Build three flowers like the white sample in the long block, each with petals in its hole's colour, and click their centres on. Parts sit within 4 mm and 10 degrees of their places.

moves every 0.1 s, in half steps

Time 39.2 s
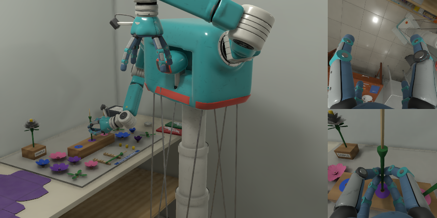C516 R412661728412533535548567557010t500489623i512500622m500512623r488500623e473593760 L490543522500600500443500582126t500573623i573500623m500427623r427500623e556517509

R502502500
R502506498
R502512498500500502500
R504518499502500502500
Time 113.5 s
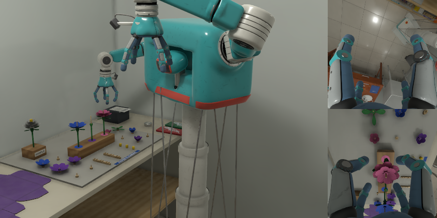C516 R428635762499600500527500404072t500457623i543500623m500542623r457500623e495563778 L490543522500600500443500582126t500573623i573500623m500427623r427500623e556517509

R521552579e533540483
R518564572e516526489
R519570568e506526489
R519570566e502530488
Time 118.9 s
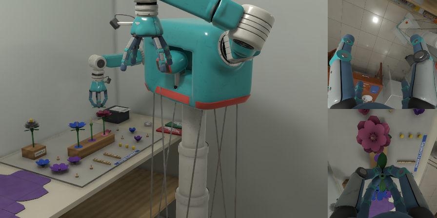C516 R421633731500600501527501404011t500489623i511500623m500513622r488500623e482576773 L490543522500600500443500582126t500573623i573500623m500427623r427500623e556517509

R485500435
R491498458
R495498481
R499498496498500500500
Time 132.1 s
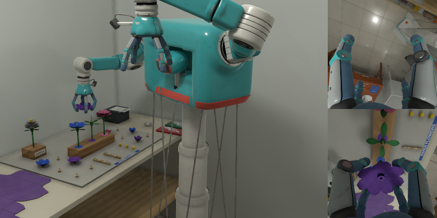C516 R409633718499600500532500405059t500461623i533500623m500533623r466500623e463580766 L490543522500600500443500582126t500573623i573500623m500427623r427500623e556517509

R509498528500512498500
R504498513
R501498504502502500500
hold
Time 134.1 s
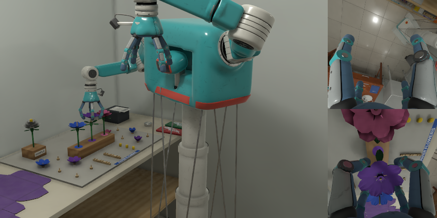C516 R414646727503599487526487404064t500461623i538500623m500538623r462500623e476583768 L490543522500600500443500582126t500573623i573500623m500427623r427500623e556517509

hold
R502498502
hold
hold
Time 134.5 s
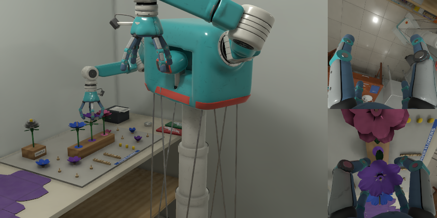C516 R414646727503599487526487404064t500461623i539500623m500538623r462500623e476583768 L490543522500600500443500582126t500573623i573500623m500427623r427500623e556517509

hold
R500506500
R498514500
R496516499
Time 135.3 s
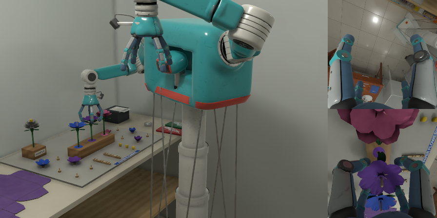C516 R413650727503599487526487404064t500461623i539500623m500538623r462500623e475585767 L490543522500600500443500582126t500573623i573500623m500427623r427500623e556517509

hold
Rt500496500i504500500m500505500r495500500
Rt500487500i513500500m500513500r487500500
Rt500485500i515500500m500515500r484500500
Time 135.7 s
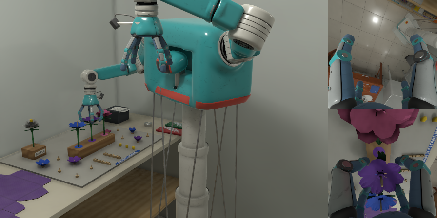C516 R413650727503599487526487404073t500457623i543500623m500543623r457500623e475585767 L490543522500600500443500582126t500573623i573500623m500427623r427500623e556517509

Rm500512500r488500500
hold
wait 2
Ri501500500
R502496500
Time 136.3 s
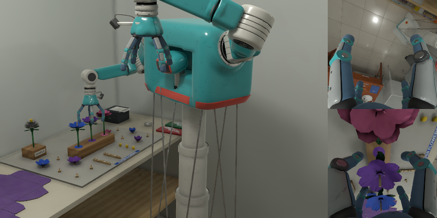C516 R413650727503599487526487404095t500446623i554500623m500554623r446500623e475585767 L490543522500600500443500582126t500573623i573500623m500427623r427500623e556517509

R500486500
R500472500
R502456500
R502442498
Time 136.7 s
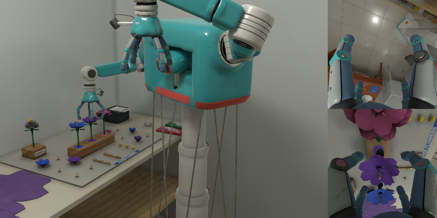C516 R413645727503599487526487404095t500446623i554500623m500554623r446500623e475583768 L490543522500600500443500582126t500573623i573500623m500427623r427500623e556517509

R498434487500506498500
R496436473500514498500
R493458456502524500500
R494482442502532498500
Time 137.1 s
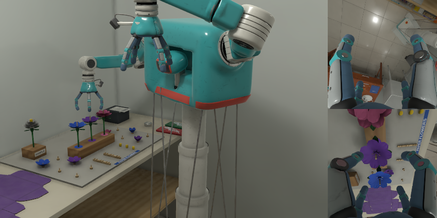C516 R412633721502599488516488402095t500446623i554500623m500554623r446500623e471580769 L490543522500600500443500582126t500573623i573500623m500427623r427500623e556517509

R493496434504536499500e465536468
R491502434504536499500e462540461
R491504436504536499500e462538459
R493502436504536499500e463536455
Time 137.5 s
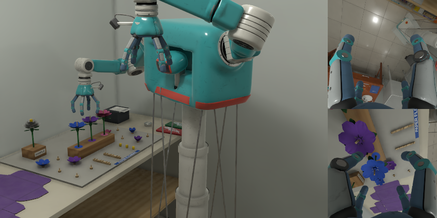C516 R410633707500600492489492401095t500446623i554500623m500554623r446500623e463588761 L490543522500600500443500582126t500573623i573500623m500427623r427500623e556517509

R493502434504536499500e459528456
R493502434502536498500e451510463
R491502434502536498500e445498468
R491504436504536499500e448502461
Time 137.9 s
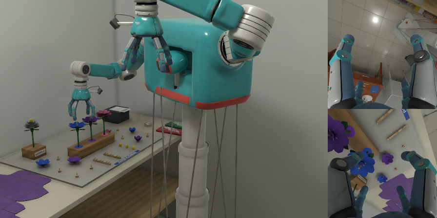C516 R408634692500600495463496407095t500446623i554500623m500554623r446500623e452591752 L490543522500600500443500582126t500573623i573500623m500427623r427500623e556517509

R490514437504534499500e453508455
R490528437504534499500e464516451
R490554450502530498500
R490580466502524498500
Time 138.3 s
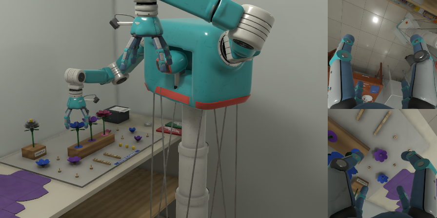C516 R406641679500600499441499419095t500446623i554500623m500554623r446500623e445595741 L490543522500600500443500582126t500573623i573500623m500427623r427500623e556517509

R491594484
R490596500500504502500
R488590512
R483578515
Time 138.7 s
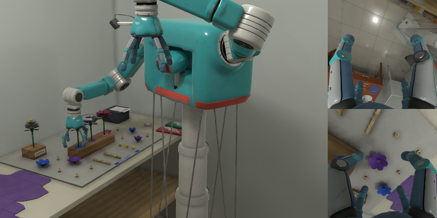C516 R403662678500600500436500423095t500446623i554500623m500555623r446500623e447601736 L490543522500600500443500582126t500573623i573500623m500427623r427500623e556517509

R482552513
R484526511
R491508507
R498500502
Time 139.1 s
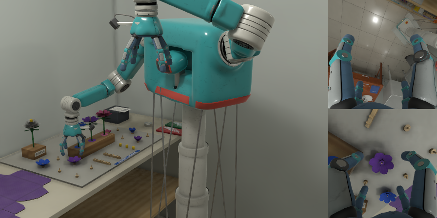C516 R400670680500600500436500423095t500446623i554500623m500554623r446500623e447602734 L490543522500600500443500582126t500573623i573500623m500427623r427500623e556517509

hold
hold
R502506502t500505500i492500500m500495500r505500500
R501518504500498500500i490500500
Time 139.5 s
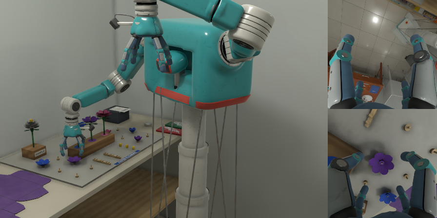C516 R400672680500600500436500423091t500448623i551500623m500553623r448500623e447602734 L490543522500600500443500582126t500573623i573500623m500427623r427500623e556517509

R501534504i496500500m500495500r505500500
R502544502500498500500t500502500i496500500m500495500r505500500
R502544502m500495500r505500500
R502538500t500502500
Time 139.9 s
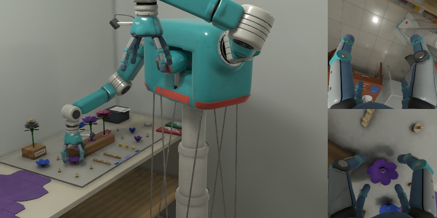C516 R400681680500600500437500422083t500451623i546500623m500547623r453500623e448604731 L490543522500600500443500582126t500573623i573500623m500427623r427500623e556517509

R502528500t500503500m500497500
R502518502t500500501i498500500r502500500
Rt500503500i493500499m500493499r507500499
R500500500i499500500m500499500r501500500
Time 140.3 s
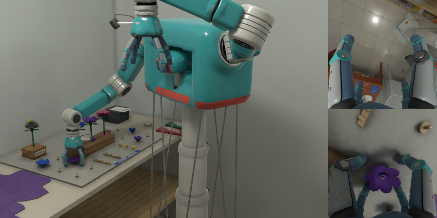C516 R400685680500600500437500422076t500454623i542500623m500542623r458500623e449605729 L490543522500600500443500582126t500573623i573500623m500427623r427500623e556517509

Rt500505500i496500500m500495500r505500500
Rt500501500i503500500m500503500r497500500
Rt500504500i496500500m500496500r504500500
Rt500511500i488500500m500488500r512500500
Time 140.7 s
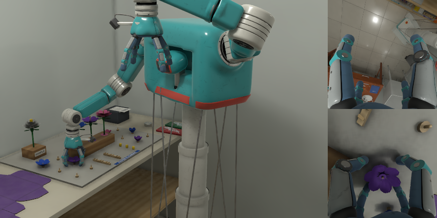C516 R400685680500600500437500422070t500458623i541500623m500541623r459500623e449605729 L490543522500600500443500582126t500573623i573500623m500427623r427500623e556517509

R500498498t500512500i488500500m500488500r512500500
Rt500512500i489500500m500489500r511500500
Rt500503499i495500499m500495499r505500499
Rt500502500i497500500m500498500r503500500
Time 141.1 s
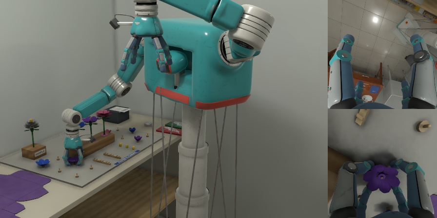C516 R400685680500600500437500422047t500469623i529500623m500529623r471500623e448605728 L490543522500600500443500582126t500573623i573500623m500427623r427500623e556517509

Rt500502499i496500499m500497499r503500499
Rt500504499i495500499m500496499r505500499
Rt500500501i499500500m500499500r501500500
Rt500502500i496500499m500497499r504500499
R502494500t500500501i502500501m500501501r498500501
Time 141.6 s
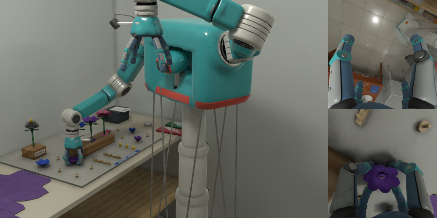C516 R400685680500600500437500422042t500471623i526500622m500527622r474500622e448605728 L490543522500600500443500582126t500573623i573500623m500427623r427500623e556517509

R502486500
R502474500i503500501m500502501
R507462497
R514450492500498500500
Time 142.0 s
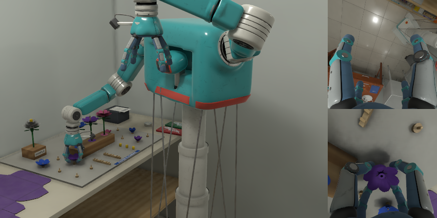C516 R401680680500600500437500422043t500472623i528500623m500528623r472500623e448604731 L490543522500600500443500582126t500573623i573500623m500427623r427500623e556517509

R519428495500488500500
R520408501500478500500
R515398507500472500500
R512394512500468498500
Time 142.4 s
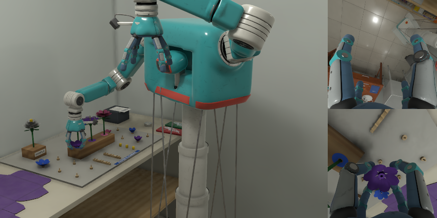C516 R404662680499600500449499414043t500472623i528500623m500528623r472500623e447599739 L490543522500600500443500582126t500573623i573500623m500427623r427500623e556517509

R513396520500464498500
R512404526500464500500
R512416539500464500500
R511430553500464500500
